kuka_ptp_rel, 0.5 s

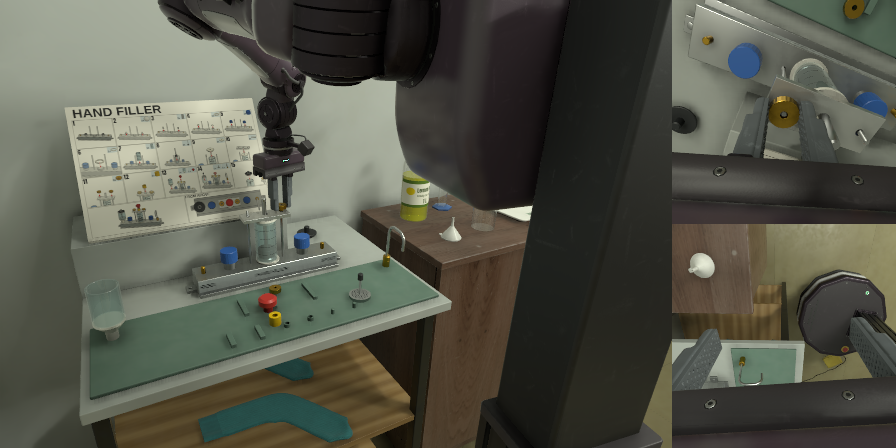R joints 152 58 -147 115 -78 26 -151, 420 -332 363, -1 0 -100, -96 -26 1, 110. L joints 101 28 -125 78 -62 15 -14, 562 203 175, 0 0 -100, -44 90 0, 25. Torso joints 842. Camera -404 382 531, 88 -28 -39, -31 -95 1

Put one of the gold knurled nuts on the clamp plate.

R: PTP_REL {A1 0.16, A2 -0.03, A3 0.06, A4 -0.03, A5 -0.16, A6 0.16, A7 -0.05}
L: PTP_REL {A1 0.20, A2 0.18, A3 -0.01, A4 0.33, A5 0.01, A6 -0.14, A7 -60.20}
L: GRIP(19.9)
SET_torso({t1 -1.3})
